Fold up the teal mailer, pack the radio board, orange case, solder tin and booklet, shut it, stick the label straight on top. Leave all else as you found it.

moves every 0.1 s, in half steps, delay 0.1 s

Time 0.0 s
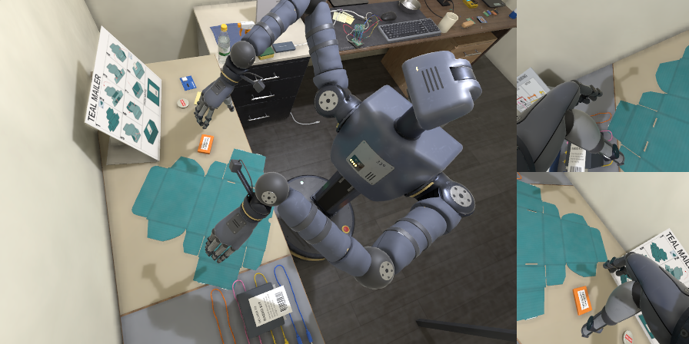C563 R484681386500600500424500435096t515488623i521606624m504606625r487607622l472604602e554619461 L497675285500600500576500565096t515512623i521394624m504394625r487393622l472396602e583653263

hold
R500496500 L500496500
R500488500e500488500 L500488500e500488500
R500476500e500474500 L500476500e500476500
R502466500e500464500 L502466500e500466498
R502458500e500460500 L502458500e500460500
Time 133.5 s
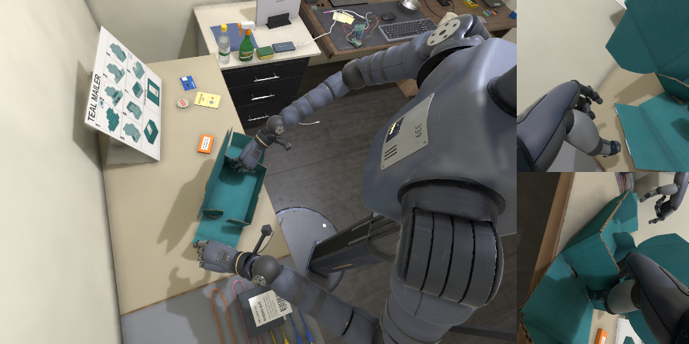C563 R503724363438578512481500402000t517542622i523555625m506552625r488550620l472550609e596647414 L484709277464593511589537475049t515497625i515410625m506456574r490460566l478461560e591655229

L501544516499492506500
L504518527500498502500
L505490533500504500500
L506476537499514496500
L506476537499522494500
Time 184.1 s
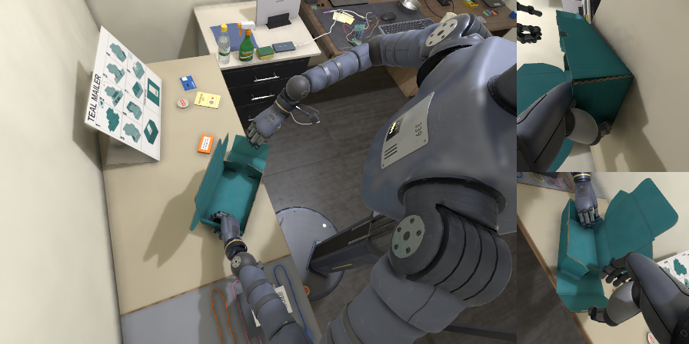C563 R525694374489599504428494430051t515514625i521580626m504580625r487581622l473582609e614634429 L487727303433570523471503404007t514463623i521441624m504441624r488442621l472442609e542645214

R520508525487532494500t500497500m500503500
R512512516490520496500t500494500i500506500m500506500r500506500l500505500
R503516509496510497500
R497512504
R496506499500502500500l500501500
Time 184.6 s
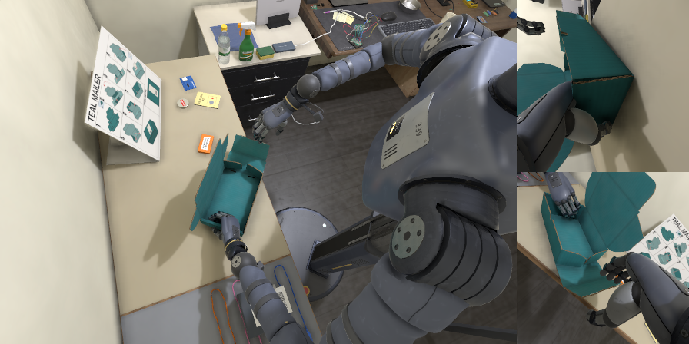C563 R531696380492600496413491451066t515507625i521587626m504587625r487588622l473590609e623633429 L487727303433570523471503404007t514463623i521441624m504441624r488442621l472442609e542645214

hold
hold
hold
hold
R494502499
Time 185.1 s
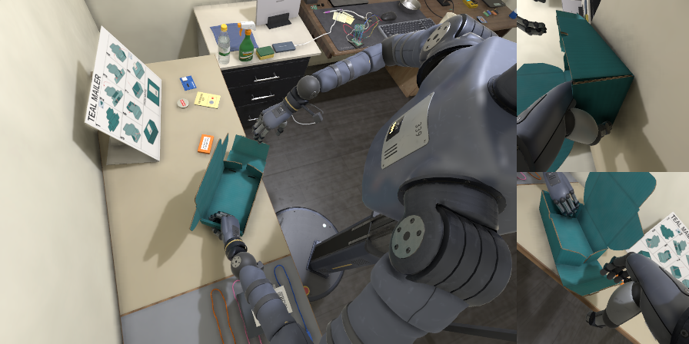C563 R531697380492600496413491452068t515505625i521588626m504588625r487589622l473590609e624633429 L487727303433570523471503404007t514463623i521441624m504441624r488442621l472442609e542645214

hold
R494502499
hold
hold
hold
L496502499500500500500
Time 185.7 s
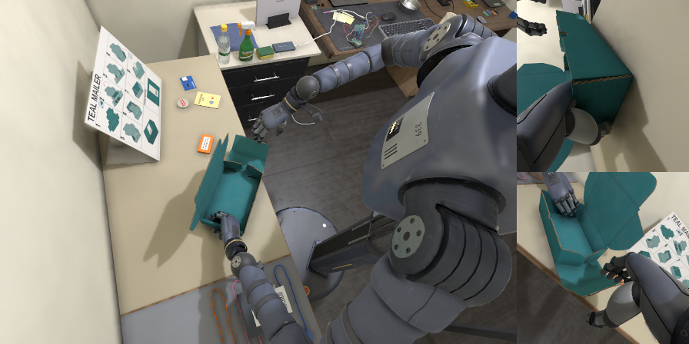C563 R530697380492600496413491452068t515505625i521588626m504588625r487589622l473590609e623633429 L487727303433570523471503404007t514463623i521441624m504441624r488442621l472442609e542645214

hold
hold
L503502505
hold
hold
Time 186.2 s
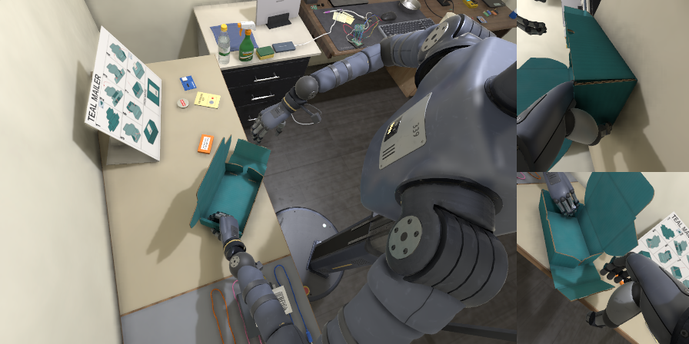C563 R530697380492600496413491452068t515505625i521588626m504588625r487589622l473590609e623633429 L487727302433571522471503404007t514464623i521442624m504441624r488441621l472442609e540644214

hold
L498500500500500500500
hold
hold
hold
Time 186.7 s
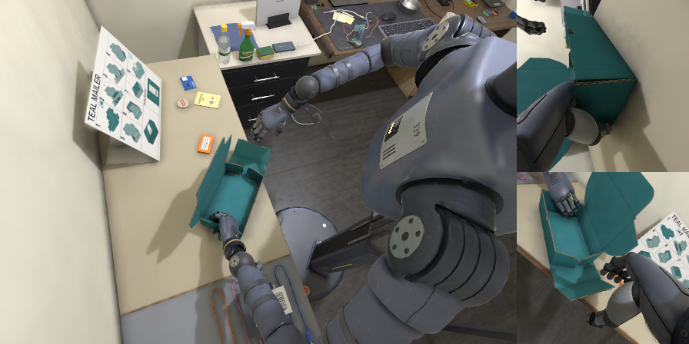C563 R530697380492600496413491452068t515505625i521588626m504588625r487589622l473590609e623633429 L487727302434571522471502404007t515464623i521442624m504441624r488441621l472442609e539643214

hold
R493502495500508498500t500491500i500509500m500509500r500509500l500508497 L501508504503502507500t500498499
R486504488500516498500t500490500i500510500m500510500r500510500 L501516506502502512500t500499500i500499500r500501500l499500500
R482504485500518498500l500507497 L504518503500502510500t500501500i500498500m500498500r500498500l500498500
R482506487500520498500 L502518498499502506500t500502500i500496500m500497500r500496500l500496500
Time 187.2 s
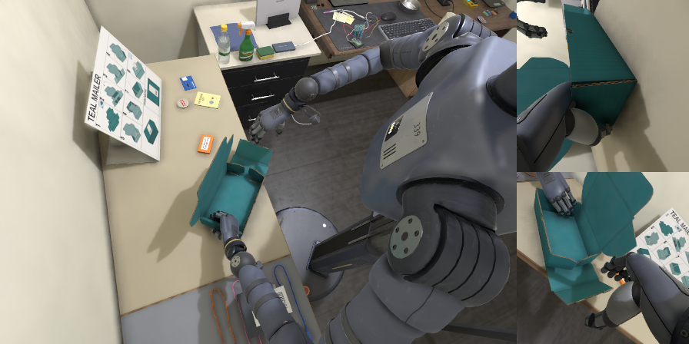C563 R528698379493600496410492457082t515499625i521596626m504595625r487596622l473595607e623636426 L487727303431569523470503405008t515465624i521443624m504441624r488442621l472442609e542645215

R480506489500520498500 L500516498497502506500t500503500i500496500m500495500r500495500l500495500
R478506486500520498500 Lt501508500i500491501m500492501r500490500l500491500
R480506487501520496500 L498514500500502510500t501517500i500483501m500484501r500487500l499483500
R482504487501520496500 Lt501524500i500477501m500478500r500481501l499476500
R482504487500520498500 L500514502500500510500t500527500i500465499m500474500r500476501l498474497
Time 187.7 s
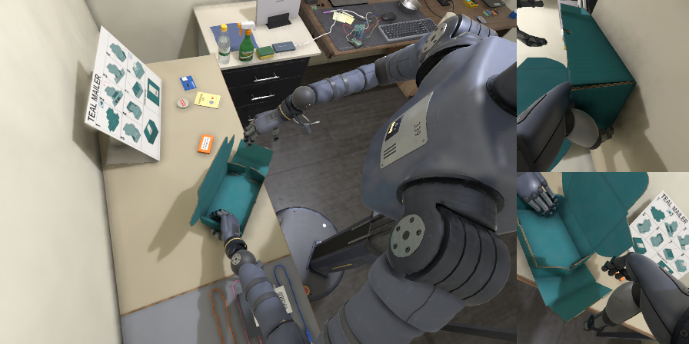C563 R524699375495600497403494475088t515495625i521598626m504598625r487599622l473598605e621645417 L487728303432570522470500405027t515474624i521433625m504431625r488431621l472431610e540644214

R480506487502520498500 Lt500525500i500464497m500478500r500481501l500478495
R480506487502520498500 L500514502500502510500t500517500i501471495m500484500r500482499l501487495
R480504487500520498500 L498514502498502510500i501490498r500488499l502493497
R480504487501520496500 Li500506502
R480506487501518496500 L498512502500502510500i500508503
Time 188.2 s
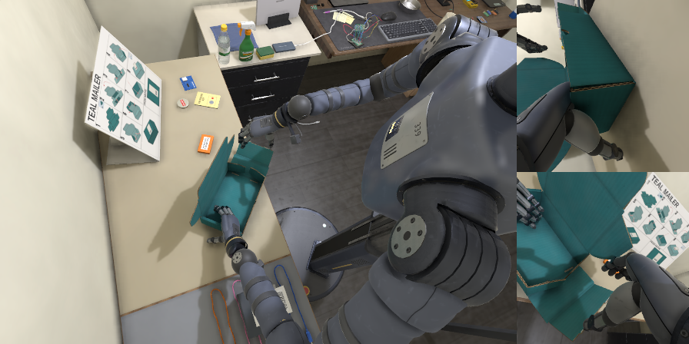C563 R519700372497600499400496496088t515495625i521598626m504598625r487599622l473598605e618655404 L487728303432570519470497405096t515507624i521391623m504400625r487400622l472399604e538643215

R480506487500518498500 L498512500498502510500i500507502
R480504487500520498500 L498512500498502510500i501506502
R480506485500520498500 L496512499498502510500i501507502
R480508485502520498500 Li502507502
R480512485502518498500 L496514497498500510500i502508502
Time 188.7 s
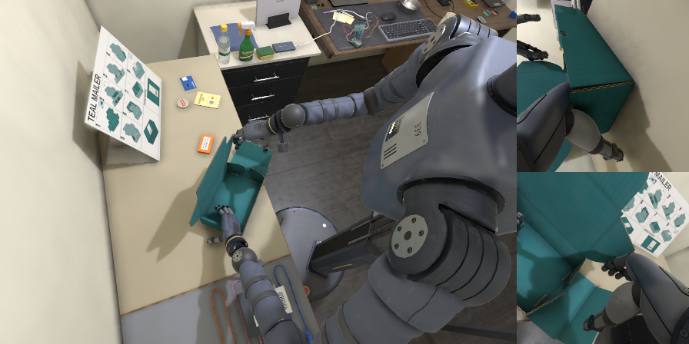C563 R514702368498600499401499513088t515495625i521598626m504598625r487599622l473598605e614659395 L487728303431570519469496405096t515508624i519395624m504399625r487398622l473399604e537643215

R482514485500514498500m501501500 Li503508502
R486516486500510498500 L497514495497498508500
R488520486500506498500 L497514495495500507500i503508502
R490522486500504498500 L497514495495500507500i504509502
R492522489 L495514493495498507500
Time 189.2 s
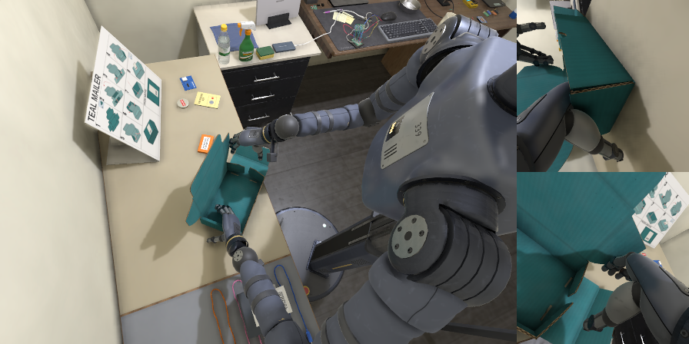C563 R511706364500600500403500526088t515495625i521598626m504599625r487599622l473598605e610662385 L487728303430569519469494405095t515508624i519397624m504399625r487398622l473399604e538643215

R495520491 L495514493495498507500
R495516493 Li505510503
R495510495 Li505511503
hold
Rm500501500 Li506511503
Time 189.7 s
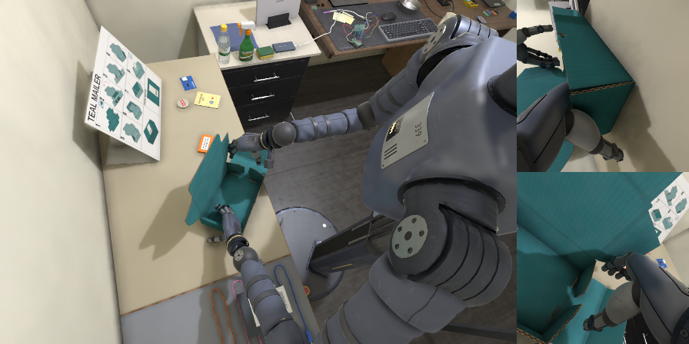C563 R510710362500600500404500527088t515495625i521598626m504598625r487599622l473598605e609662384 L487728304429568519469494405095t515508624i519397625m504399625r487398622l473399604e538644215

hold
R500504500 L495516491493498505500i506512503
R509516497500506500500 L495522491
R519530495500512500500 L495528491
R515548494500510500500 L495528491i506512503
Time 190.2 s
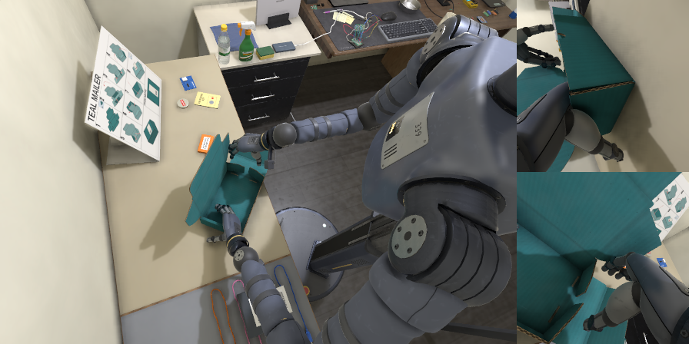C563 R512712362500600500404500530088t515495625i521598626m504599625r487599622l473598605e612663381 L488728304429568520469494405094t515508624i520398625m504399625r487398622l473399604e539644215

R503560492500506498500m500499500e502502490
R491558482e481500503 Li507511503
R484548471e474502498 Li508511502
R480530458500500500500e475504478
R478516448t500499500l499501500 Li509511502
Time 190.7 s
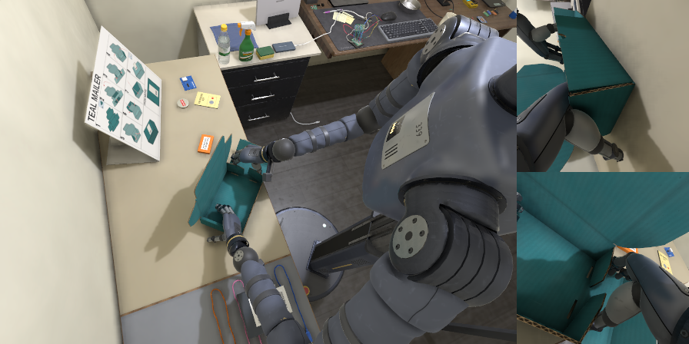C563 R513725358500600500406500534088t515495625i521598626m504598625r487599622l473598605e609663380 L488728304430568520469495405093t515508624i519399626m504399625r487398622l473399604e539644215

R478506446i500501500
R477502452t502498500m500501500r500501500l500501499
R480502458i501502499 Li509511502
R483502465m500502500 Li510511502
R489502480l500499501
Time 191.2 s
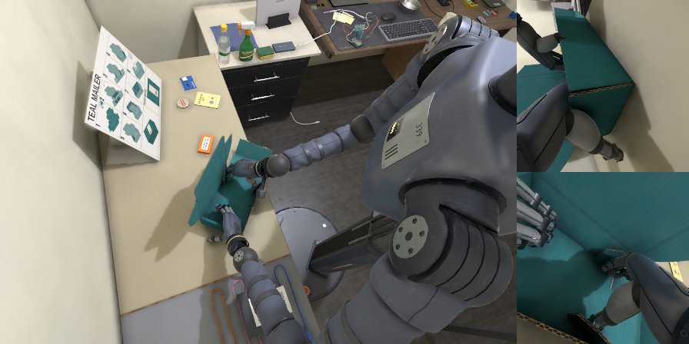C563 R508727345500600500406500534089t514495625i521599626m504598625r487599622l472599605e603664370 L488728304430568520468496405093t515508624i519399625m504399625r487398622l473399604e539644215

R494500497i500499500m500501500l500500501 L494528489
R503500521t501500500l500498501 Li510511503
R510502540l500499500
R513500549t500504501i500497501m500499500
R512498551t499508501i499495501m500498500e522498542 Li510511502
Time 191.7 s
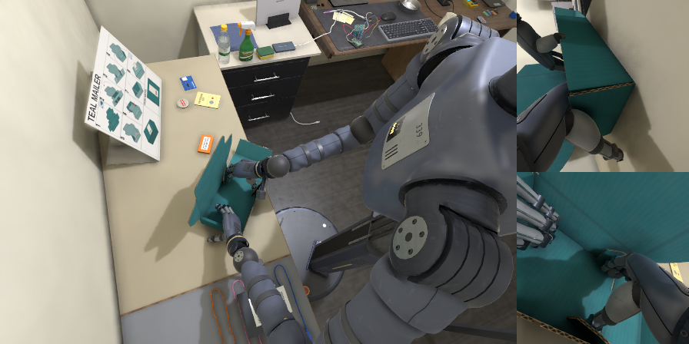C563 R509726346500600500406500533089t516495625i521598625m504599626r487599622l473596607e604664371 L488728304429568520469496405093t515508624i520399626m504399625r487398622l473399604e540645215

R512496551l499504498e521496544
R511490548t500508501i500495501m500497500r500497500l499502499
R510472538t500514501i500492501m500495500 Li511511502
R507452530t501517500i500490500m500494500r500495500l499500500
R504444523502494502500t500492498i500503499m500498500r500498500
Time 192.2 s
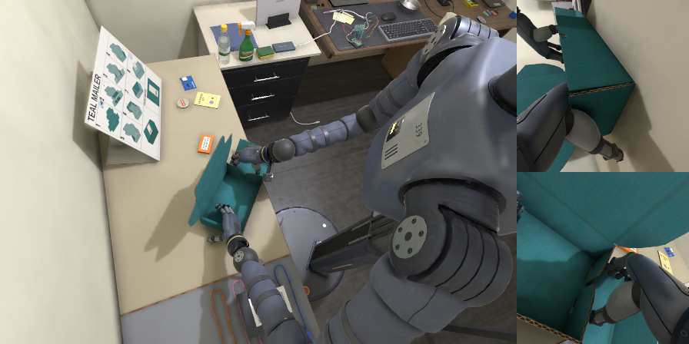C563 R513723359500600500406500533072t515506626i521591627m504596625r487597622l473594607e610663382 L488728304429568520469496405093t515508624i520399626m504399625r487398622l473399604e540645215

R505446519503486507500t500492499i500505499m500498500r500495500l499499500
R507460517504474511500t500505499i500497500m500494500 Li511510502
R509474520507462517500t500498499i500498499m500496500r500496500l499499500
R509486520509456520500m500498500r500497500
R509492518509456520500t500498499i500500499m500497499r500496500l499500500e526462577
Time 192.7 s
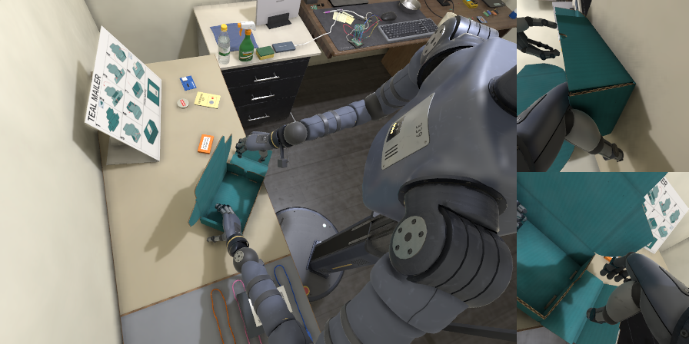C563 R516709365490599503402490514060t516512626i521586626m504588625r487592622l473589609e618659395 L488728304429568521469496405093t515508624i521399626m504399625r487398622l473399604e540645215

R510494516509456522500t500510499i500495500m500495499e521458574
R510498516509456522500t500499500i500499500m500499500r500496500l499500500
R508500515509456520500t500505499i500495500m500497500
R508500515509454520500t500498500i500499500m500499501r500497500
R508500515509454522500m500498500l500500499
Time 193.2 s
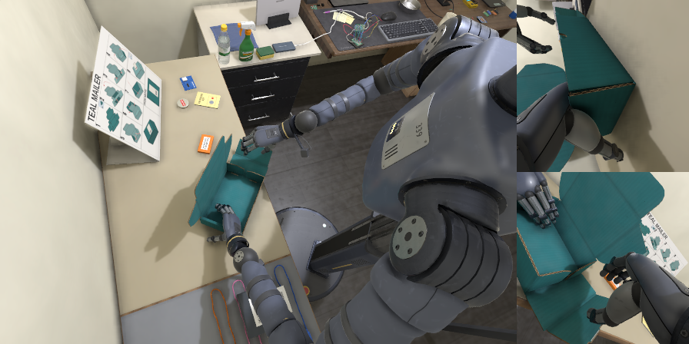C563 R519707369468595503409470471060t515510625i521585625m504585625r487586622l473586610e623648414 L488728304429567521469496405093t515508624i521399626m504399625r487398622l473399604e540645215

R505500517507456521500t499500500i500498500m500498500r500497500l500501499
R505500517507456519500t500505500i500497500m500499500l500499499
R507500517509456520500t500503500m500497500r500497500l499504498
R507500517509456522500t500506500i500497500m500498500r500497500l499500498
R507500517509454522500t500513498i500493499m500495499r500496500l499499498
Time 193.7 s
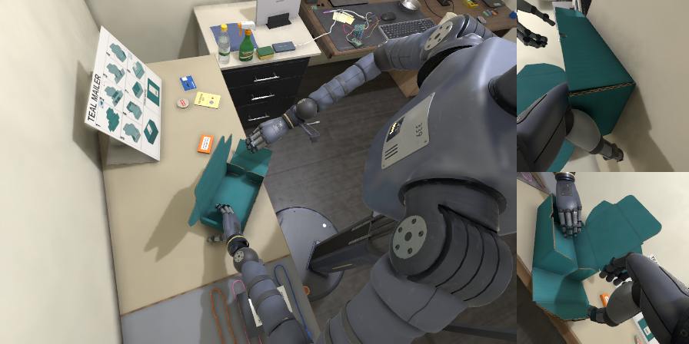C563 R522706374450586494438459433052t515514624i521581625m504582625r487583622l474582611e620635428 L488728304429567521469496405093t515508624i521399626m504399625r487398622l473399604e540645215

R507500517509454520500t500501500i500499500m500499500l499500498
R505502517507458517500t500508499i500495500m500496500l499499499
R502502511504476511500t500494501i500501501m500499501 Li511509502
R498502502502492502500
hold
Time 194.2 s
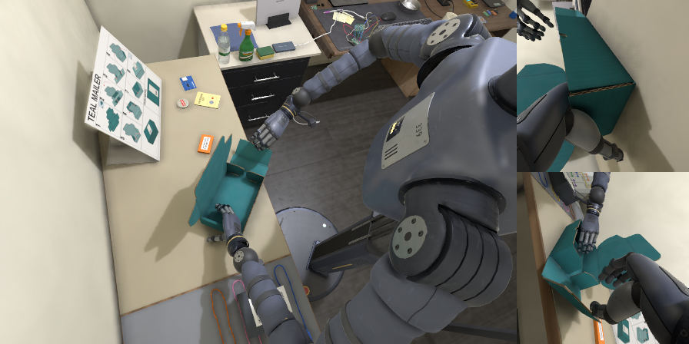C563 R525706378440577479474457414039t515522624i521575625m504578625r487579622l472581609e614629433 L488728304429567521469496405093t515508624i521399626m504399625r487398622l473399604e540645215

hold
hold
hold
R494516499t500503500i500497500m500499500r500497500l500497500
R496532499t500508499i500495499m500497499r500494500l500494500
R496538499t500502500i500498500m500499500 Li512509501
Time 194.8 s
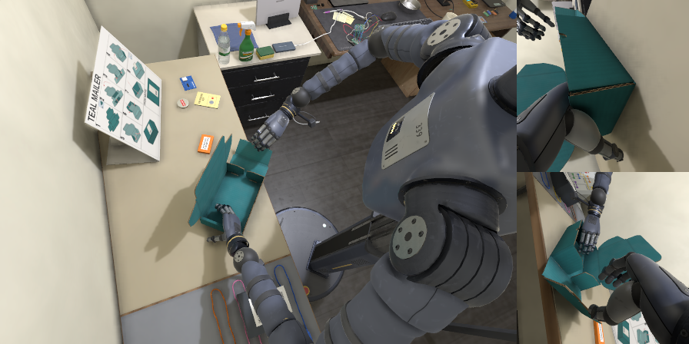C563 R524707377440577479475457413045t515517625i521577626m504578626r487578622l472580609e613630432 L488728304429567520469496405094t515508624i521399626m504399625r487398622l473399604e540645215

R496538499t500507499i500496499m500497499r500494500l500495500
R496534499t500501500i500497500m500497500l500497500
R494528497t500503500i500495500m500495500r500495500l500495500
R494524499t500502500i500496500m500496500
R494522499t500503500m500496500 Li511510502
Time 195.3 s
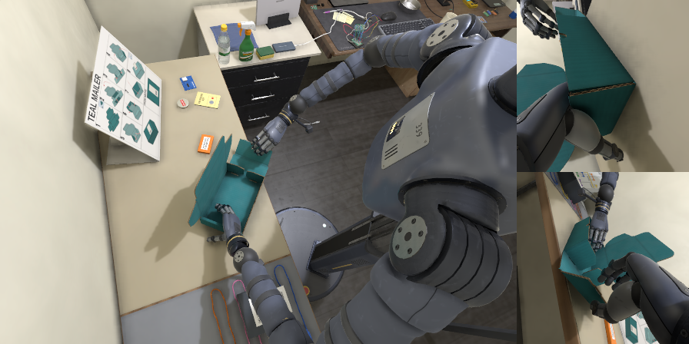C563 R525716377440577479475457413034t515523624i521570625m504573625r487570622l472572609e612636428 L487728304429567521469496405094t515508624i521399625m504399625r487398622l473399604e541645215

R496514499t499500500i501500500m499500500 Li511509502
Rt500505499i500497500m500499500
Rt500501500i500499500m500497500
Rt500504500i500498500m500498500r500497500l500497500
Rt500500501i500498500m500498500r500496500
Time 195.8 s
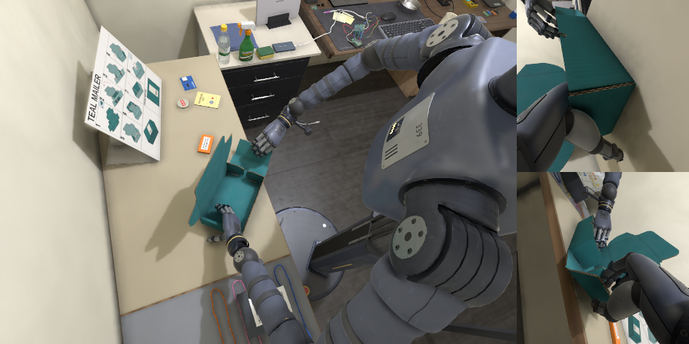C563 R525719377440577479475457413025t515527624i521567625m504568625r487567622l472569609e611637427 L487728304429567520469496405093t515508624i521400625m504399625r487398622l473399604e541645215

Rt500503500i500496500m500496500r500494500l500495500 Li511508502
Rt500503500i500496500r500494500l500495500
Rt500504500i500496500m500495500r500494500l500495500
Rt500503500i500496500m500495500r500494500l500495500
Rt500503500i500496500m500495500r500494499l500495500
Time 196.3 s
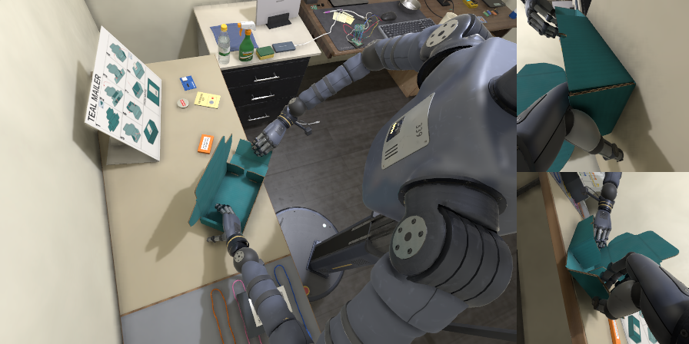C563 R525719377440577479475457413017t515531624i521562625m504564625r487559622l472563609e611637427 L487728304429567520469496405093t515508624i521400626m504399625r487398622l473399604e541645215

Rt500504500i500495500m500495500r500494499l500495500
Rt500504500i500495500m500495500r500494500l500495500 Li512507502
Rt500504500i500495500m500495500l500495500
Rt500504500i500495500m500495500r500498500l500496500
Rt500504500i500495500m500495500l500497500
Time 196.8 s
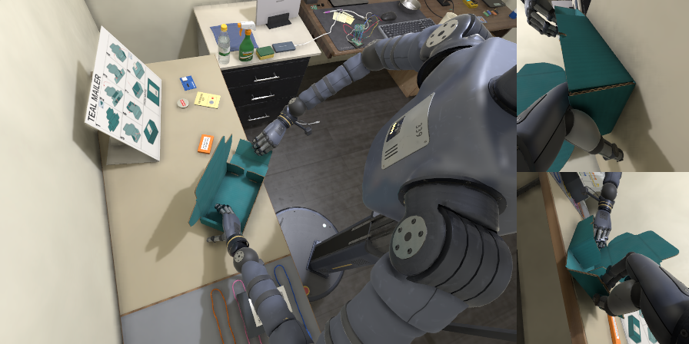C563 R525719377440577479475457413003t515537624i521555626m504555625r487551622l472554609e611637427 L487728304429567520470496405093t515508624i521400626m504399625r487398622l473399604e541645215

Ri500499500m500495500
Rt500508497i500496498m500499499r500498500l500497500
Rt501515494i499492496m500499498 Li512506501
Rt502521491i499488494m501497497
Rt502519492r501497499 Li512505500
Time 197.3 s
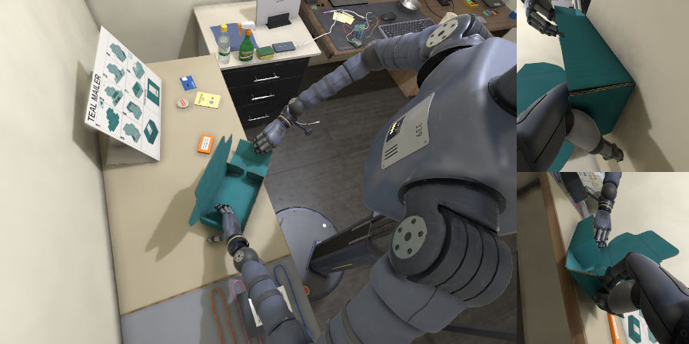C563 R524719377440577479475457413000t516540624i521554625m504553624r487550622l472551609e611637427 L487728304429567520470496405093t515508624i521401626m504399625r487398622l473399604e541645215

Ri499487495m500495498r501496498l500499500 Li512503499
R494500499
R491488491500502498500m500496498 Li512503499
R489476482503504496500 Li512504500
R487472478509504493500
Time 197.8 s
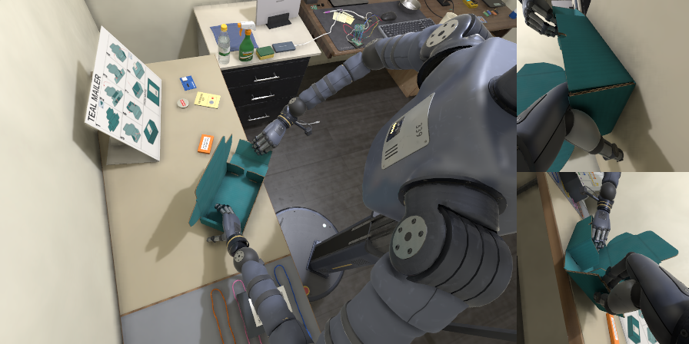C563 R524717375440578480474457413000t516539624i521552625m504552624r487550622l472550609e611637427 L487728304429567520470496405094t515508624i521398624m504399625r487398622l473399604e541645215

R486472475514508490500
R482470471518512489500 Li512505502
R483470469520514487500i499491496m500497499
R481472467520514487500 Li512506502
R481476467521514485500i500492497r502492496
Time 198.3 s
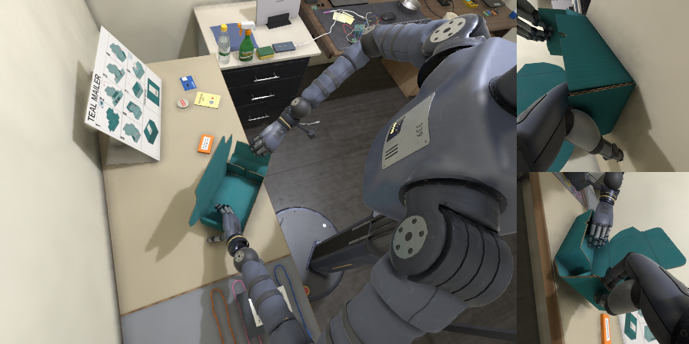C563 R522708369447585499462475411000t515538624i520551625m504552625r487553623l472550609e606629433 L487728304429567520470496405094t515508624i521398625m504399625r487398622l473399604e540645215

R481480467521514485500t503521492i500493497
R482484471518512487500
R487490482511508492500i499495497r501492496 Li512506502
Rt504522491i499495498
hold
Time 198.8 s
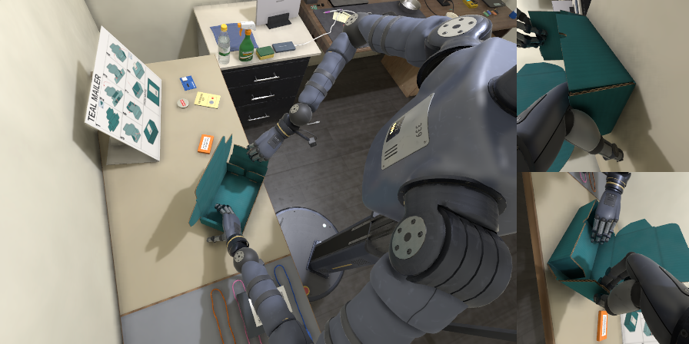C563 R519704362456588517452493413000t514537624i521549624m504552625r487553623l472550609e589623434 L487728304429567520470496405094t515508624i521398626m504399625r487398622l473399604e541645215

hold
Ri500495498
R491500494
R485494479507506495500
R478488462516512488500i500496498e431498473 Li511506500
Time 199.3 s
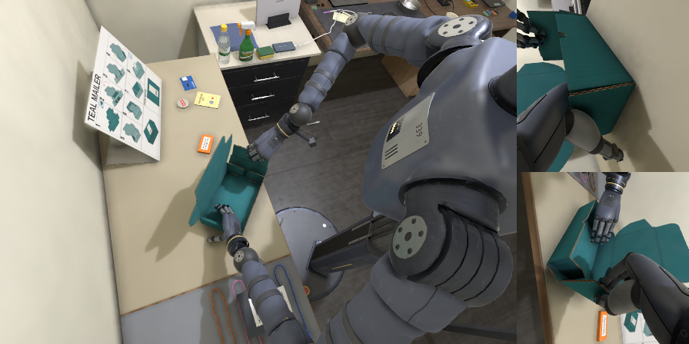C563 R519704362457588518452494413000t514537624i521549624m504552625r487554623l472550609e588623433 L487728304429567520470496405094t515508624i521399626m504399625r487398622l473399604e541645215

R473488451521514485500t505522491e416502458
R472492447523516485500m500497499e415510448
R474496449523516485500i500498499m500498499
R475500453520514487500i500499500r502491495
R482502471511510492500t506524491 Li511507502
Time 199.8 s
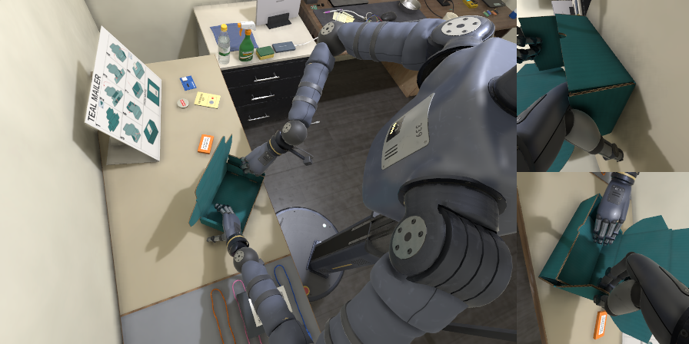C563 R515701350471587540443518420000t514535625i521548623m504552625r487555623l472550609e568624422 L487728304429567520469496405094t515508624i521398624m504399625r487398622l473399604e540645215

hold
Rr501492496
R496498501t507525490i499500500 Li511507502
R500500512495500503500 Li511507502
R506502527491496507500
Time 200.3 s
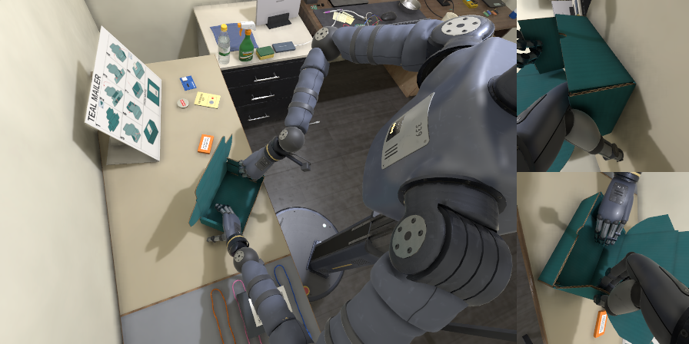C563 R514701348473586543441521422000t514536625i521548624m504553625r488556622l472550609e563625417 L487728304429567520469496405094t515508624i521398625m504399625r487398622l473399604e541645215

R508504536487494506500r500492496 Li511508502
R508506538487496506500
R509510534487496506500m501496498
R505514529487494506500i500497499r501493497
R505514529489494506500
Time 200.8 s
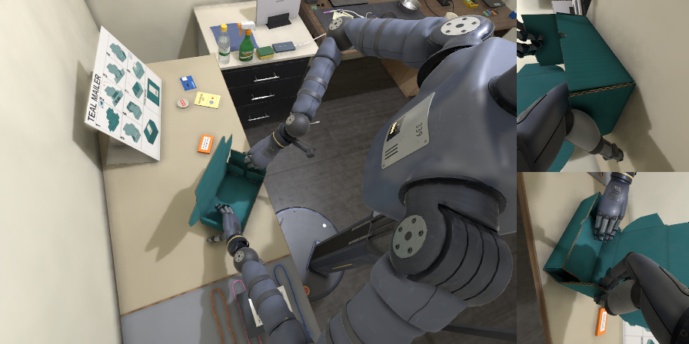C563 R518702357464588530446507416000t514537624i520550624m504553625r487555621l472550609e577623429 L487728304429567520469496405094t515508624i521399625m504399625r487398622l473399604e541645215

R506514527489496506500t505517494i500498499m500497499r501495498
R501512516491498503500t502506499i500499500m500499500r500498499
Rt500499500i500501500m500501500r500501500l500501500
R494504499t500498500i500502500m500502500r500502500l500503500
Rt500497500i500504500m500504500r500504500l500504500
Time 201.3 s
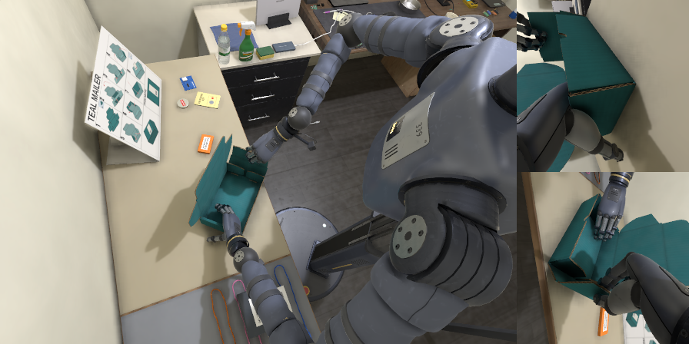C563 R519704361461589525448501415002t514535625i520551625m504554625r487557621l473551609e583622432 L487728304429567520469496405094t515508624i521399625m504399625r487398622l473399604e541645215

Rt500496500i500505500m500505500r500504500l500505500
Rt501491499i500512500m500510500r500509500l499513500
Rt501493499i500511500r500507500l500511500
Rt501496500i500509501m500506500l500508500
Rl500506500
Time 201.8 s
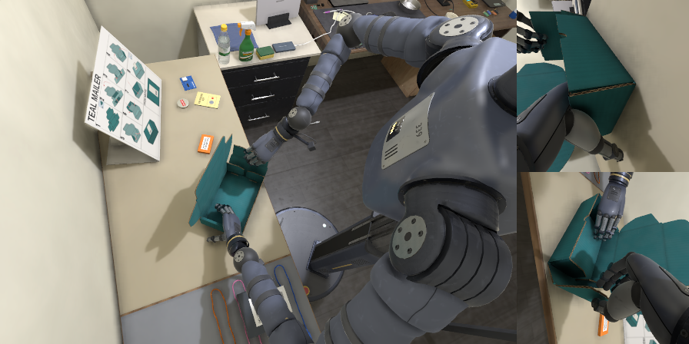C563 R519704361461589525448501415022t515527624i520563625m504564625r487565621l472564609e583623432 L487728304429567520469496405094t515508624i521399625m504399625r487398622l473399604e541645215

R496500501t500498500i501504500m500504500r500503500l500507500
R496488501500498500500t500498500i501503500
R495476503498498502500t500497500i500504500m500504500r500503500l500504500e498478512 Li511508502
R495470505t500496500i500504500m500503500r500503500l500503500e500474514
R497470506498500500500t500495500i500505500m500504500r501504500l500504500
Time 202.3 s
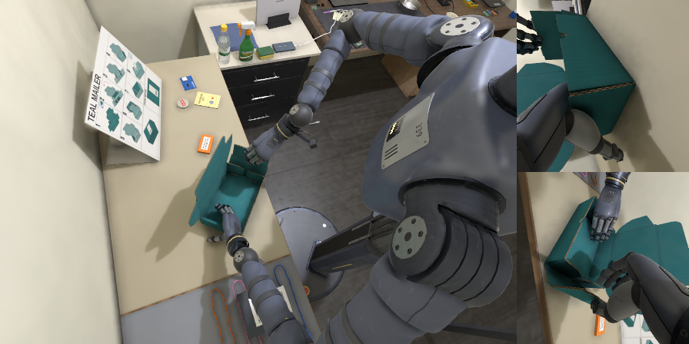C563 R519699362460589523449499414031t515523624i521569625m504569625r487569621l473572609e583619434 L487728304429567520469496405094t515508624i521399626m504399625r487398622l473399604e541645215

R501474508494502499500i500504500m500504500r501504500l500504500
R504478513490508496500t500497500i500504500m500504500r500504500l500504500
R511486522485518490500t500497500i500503500m500504500r500504500l500504500
R518494529480526485500t500497500i500504500m500504500r500504500l500504500
R523500532478532484500t500496500i500504500m500504500r500504500l500504500 Li511508501
